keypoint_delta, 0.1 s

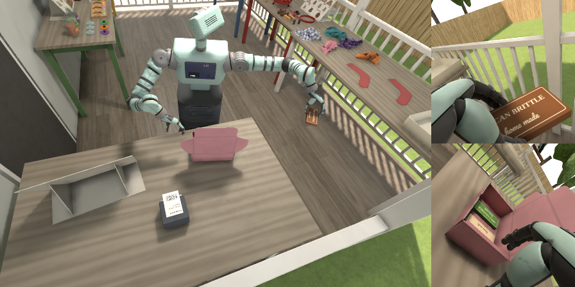R -156 889 756, 7 99 -15, 98 -10 -15, 78, tips 13 -6 104, 18 85 106, 4 84 105. L 562 740 797, -13 89 -43, -95 1 31, 51, tips 13 -9 104, 18 -72 105, 5 -73 105. Base. Camera 1839, 6 79 61, 100 -7 0

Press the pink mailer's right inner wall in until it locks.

R484499491512505529506499505t500500500i500500500m500500500 L456516497501500509466501504t502481497i499516498m500503500 B500500500
